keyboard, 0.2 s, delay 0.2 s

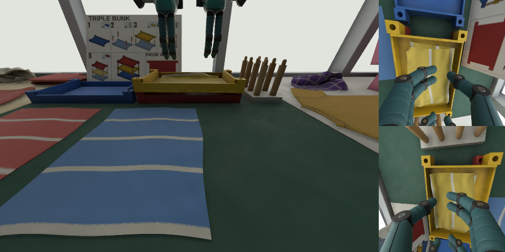R 64 9 465, 0 98 18, 1 18 -98, 18, tips 0 -19 146, 12 17 146, -12 17 146. L -59 13 464, 0 98 18, 0 -18 98, 19, tips 0 19 146, 12 -18 147, -12 -18 147. Base. Head 0 32. Camera 145, 0 53 85, 100 0 0

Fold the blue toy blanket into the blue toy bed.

R> x1 L> x1
